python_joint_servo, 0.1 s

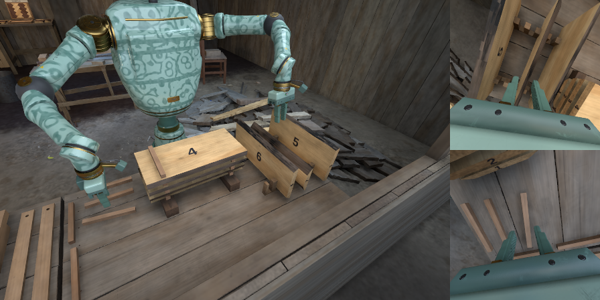R joints 58 51 -69 74 100 -92 -36, 491 -386 96, -2 2 -100, 100 -9 -2, 38. L joints 105 48 -119 89 111 -73 -112, 539 316 229, 18 2 -98, 11 -99 0, 28. Torso joints 419. Base. Camera 1082 -316 671, -66 44 -61, 53 85 3
right.servo_j([1.012, 0.888, -1.206, 1.294, 1.749, -1.612, -0.632])
right.gripper.move(0.038)
left.servo_j([1.830, 0.839, -2.074, 1.557, 1.932, -1.282, -1.956])
left.gripper.move(0.028)
torso.move(0.419)
base.move(0.000, 0.000, 0.000)

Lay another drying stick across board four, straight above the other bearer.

right.servo_j([0.979, 0.886, -1.212, 1.271, 1.686, -1.547, -0.562])
left.servo_j([1.773, 0.824, -2.020, 1.315, 2.090, -1.382, -2.246])
